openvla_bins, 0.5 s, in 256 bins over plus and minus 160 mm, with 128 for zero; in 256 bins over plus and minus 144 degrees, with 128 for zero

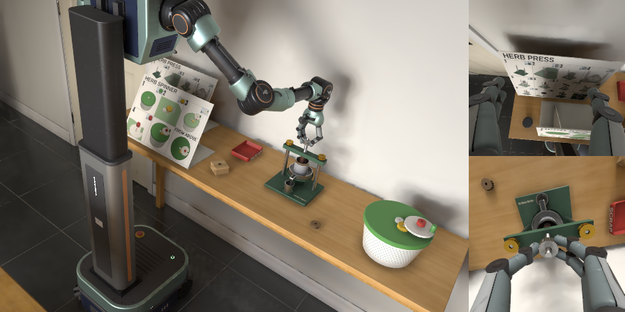R 295 -59 1690, -10 83 55, -69 -46 56, 20, tips 0 -18 145, 12 19 146, -12 18 146. L -338 -515 1970, 19 51 84, 82 39 -42, 126, tips 0 75 145, 12 -74 147, -12 -74 147. Base. Camera 1862, 10 -83 -55

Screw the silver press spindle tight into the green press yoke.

128 128 127 122 174 159 10 128 128 128 128 128 128 128 128 128 128 128 128 128 128 128 255 128 128 128 128 128 128 128 128 128 128 128 128
